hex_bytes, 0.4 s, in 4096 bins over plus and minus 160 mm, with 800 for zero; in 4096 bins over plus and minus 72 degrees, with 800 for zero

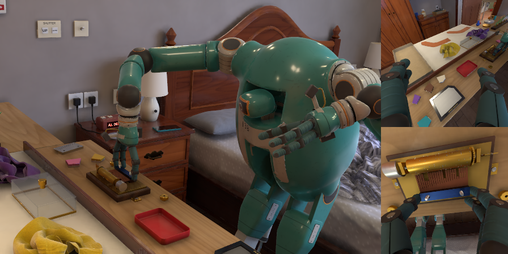R -160 582 1321, 0 100 -1, -53 1 84, 88, tips 0 -54 146, 12 54 147, -12 48 148. L 195 323 932, -91 41 -8, -1 17 99, 126, tips 0 75 145, 12 -74 147, -12 -74 147. Base. Camera 630, 2 31 95, 100 -7 0

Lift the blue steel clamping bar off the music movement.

8027FD7E380080080071F8008008008007E67FE8007F47F8800800800800800800000800800800800800800800800800800800800
